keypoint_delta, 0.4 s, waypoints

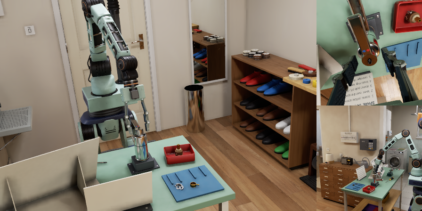R -138 646 1365, 9 95 -29, 95 0 30, 60. Base. Camera 838, -3 37 93, 100 8 0

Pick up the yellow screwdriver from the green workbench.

R499474499 B500500500
